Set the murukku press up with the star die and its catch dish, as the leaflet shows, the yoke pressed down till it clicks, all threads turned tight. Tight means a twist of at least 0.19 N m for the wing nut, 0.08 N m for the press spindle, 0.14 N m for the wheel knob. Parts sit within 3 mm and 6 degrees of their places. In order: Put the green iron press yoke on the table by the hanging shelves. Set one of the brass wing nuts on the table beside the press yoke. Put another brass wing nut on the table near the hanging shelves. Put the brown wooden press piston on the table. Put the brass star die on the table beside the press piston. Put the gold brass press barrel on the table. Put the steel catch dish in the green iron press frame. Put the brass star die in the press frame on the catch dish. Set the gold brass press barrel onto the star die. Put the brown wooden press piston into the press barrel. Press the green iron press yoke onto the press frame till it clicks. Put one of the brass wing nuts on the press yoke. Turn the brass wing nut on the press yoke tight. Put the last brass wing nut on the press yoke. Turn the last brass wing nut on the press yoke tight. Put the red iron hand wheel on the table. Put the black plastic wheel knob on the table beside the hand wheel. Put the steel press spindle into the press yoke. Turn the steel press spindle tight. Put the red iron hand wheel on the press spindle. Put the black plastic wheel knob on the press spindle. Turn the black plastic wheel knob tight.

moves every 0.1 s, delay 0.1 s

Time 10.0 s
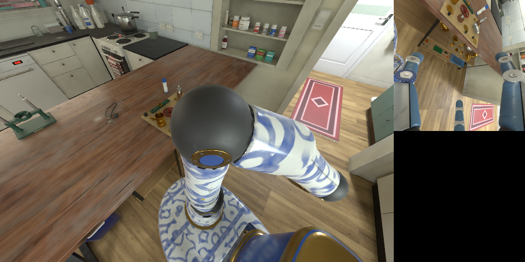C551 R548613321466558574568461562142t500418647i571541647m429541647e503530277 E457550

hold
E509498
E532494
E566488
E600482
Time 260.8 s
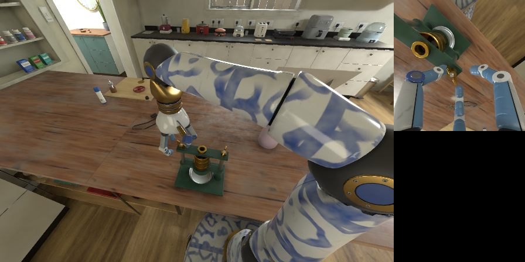C546 R482588319500600501400500499050t500466647i527516646m472516647e546533270 E511546

R485500489499495500500
R483500497500495500500t500502500
R483500503500495500500t500504499
R487500510500495500500t500506499
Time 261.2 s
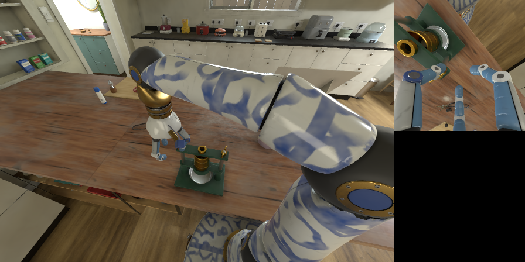C546 R476588317501600500401501490053t500462648i527516646m472516647e542533271 E511546

R492501515500495500500t500507499
R499500518501494501500t500508499
R506501518500494501500t500504499
R512500513500494500500
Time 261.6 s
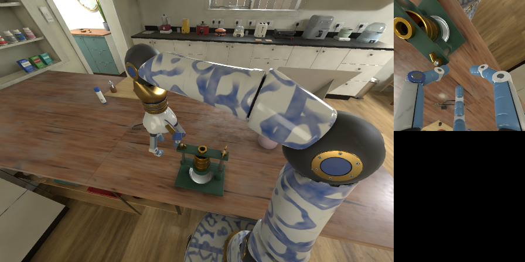C546 R474588321501600500401501483047t500471646i527516646m472516647e542535278 E511546

R516500508500495500500t500498500
R519500501500495500500t500496501
R519500494500494500500t500494502
R515500488500494500500t500493502
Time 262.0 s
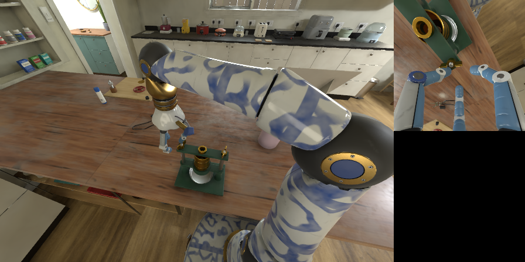C546 R480588323501600500403501476045t500474645i527516646m472516647e545535276 E511546

R510501483500495500500t500493502
R504501482500496499500t500494501
R500500485500496499500
R497500489500497500500
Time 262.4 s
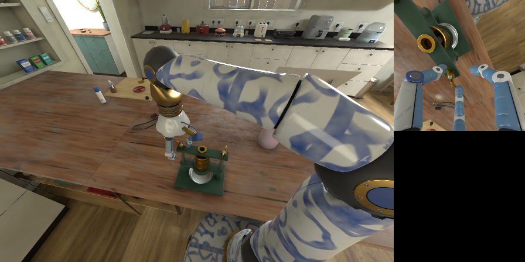C546 R483588317501600501405501468051t500465647i527516646m472516647e547533269 E511546

R497500493t500502500
R498500496499499500500
Rt500504499
R499500499t500505499
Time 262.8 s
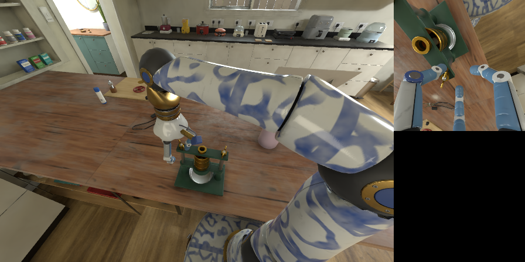C546 R482588315501600500406501465051t500464648i527516646m472516647e549533269 E511546

Rt500505499
Rt500506499
hold
Rt500505498
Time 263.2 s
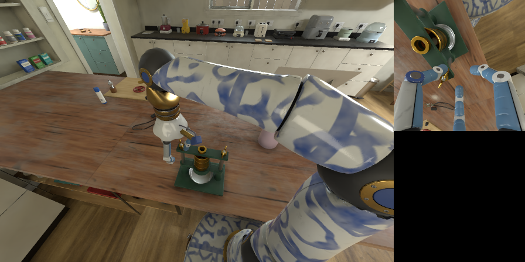C546 R482588315501600500406501466050t500466647i527516646m472516647e548533269 E511546

Rt500505498
hold
hold
Rt500504499
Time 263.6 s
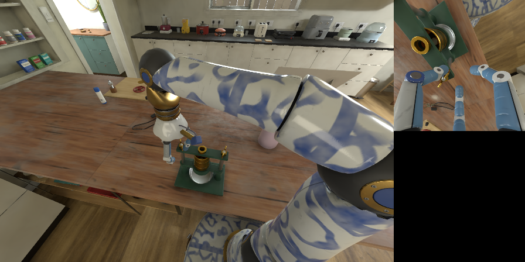C546 R482588315501600500406501466048t500468646i527516646m472516647e548533269 E511546

R502500503500501500500
R507502511500504500500
R511504517500506500500
R510504515500505500500t500499501
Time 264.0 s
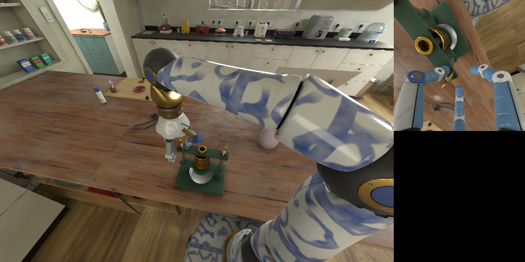C546 R485589319501600500405500470046t500471645i527516646m472516647e548533269 E511546

R507502510501503500500t500502501i497498501m505497500
R503501505501502500500t500503501
R501501502500502500500t500503500i497498500m505497499
Rt500504501i495497500m506497500
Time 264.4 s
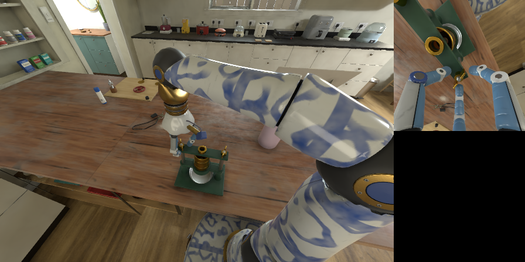C546 R486590321501600500404501474040t500474646i525515647m476514647e549533270 E511546

R499501500500501500500i495497500m505497500
R499501500500502500500t500504500m505497500
R498502500500502500500t500506500i495497500m503498500
Rt500507499i495497499m501499499
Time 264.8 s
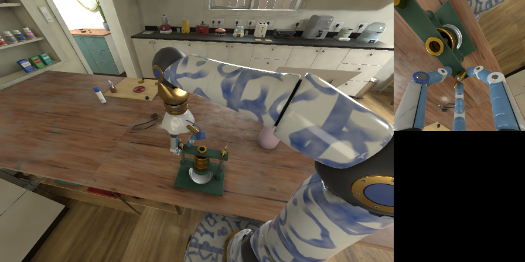C546 R487590321501600500403501476032t500475647i520512647m480512647e548533269 E511546

R499502499500501501500i495497500
R499502499500502501500t500507499i496497500
Rt500506499i496497500
R499501500500502500500t500506500i498498500
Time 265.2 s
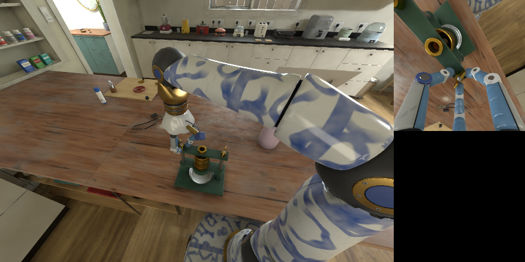C546 R487590321501600501402501478024t500481647i515509647m479512647e548533269 E511546

Rt500506500i500500499
R499501500500502501500t500505500
Rt500506500
Rt500504498i498498499m502499499
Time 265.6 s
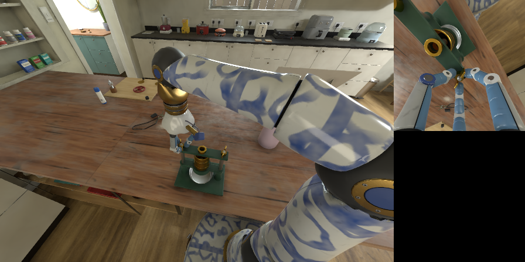C546 R487589321501600501402501481021t500485648i515509646m480512647e547533268 E511546

Rt500512494i486491493m514492494
Rt500520488i476486485m524486486
Rt500524485i473484480m525484483
R499501500499505500500m518486487
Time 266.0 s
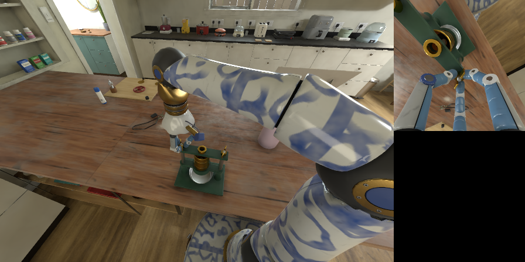C546 R487590321501600501402501481012t500487646i511507645m488509644e547533268 E511546

R498501501500516500500i476484481
R498501501500526500500t500522487
R499501501500531501500m516485488
R499501501500532501500
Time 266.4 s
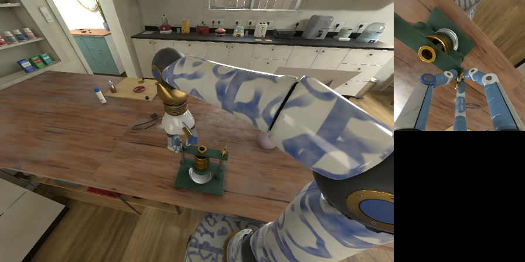C546 R487590321501600500400501507011t500487646i511506645m489510644e544532266 E511546

R499501500500532501500
R499501501500533500500m515483488
R499501501500533500500
R499501500500532500500i474488481m512481488
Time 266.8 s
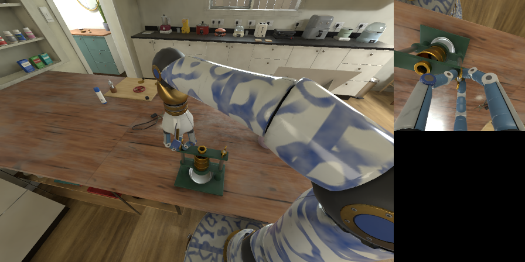C546 R487590321501600500414501551011t500487646i513504645m491511643e542532262 E511546

R499501500500532501500t501522487m511480489
R499501500500533501500t501522487i473490482m510478489
R499501500500533500500t501522487m509477489
R499501501500529500500t501522487i473492482m508475489
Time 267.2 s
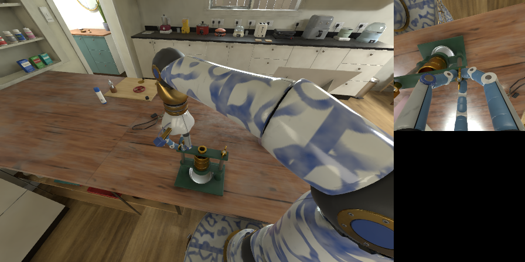C546 R486590321501600500444501583011t500488646i512502645m492513643e541532261 E511546

R499501501501517500500t501522487m507474489
R500501501501507501500t502523486i473494482m505471488
Rt502523486i474495483m505470488
Rt502522486i476496484m507469487
